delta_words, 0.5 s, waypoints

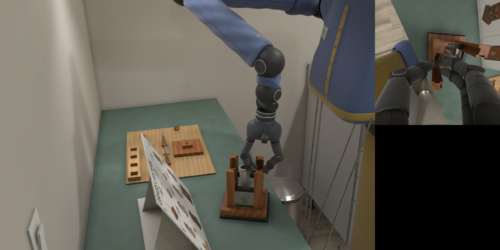R 197 685 1141, -8 100 1, -97 -8 21, 18, tips 0 -21 176, 15 19 178, -15 19 178. Base. Camera 850, -2 41 91, 100 6 0

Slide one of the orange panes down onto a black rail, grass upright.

R left 6 up 63 away 5 tipaway 0t500501500i500500500m500500500 B500500500
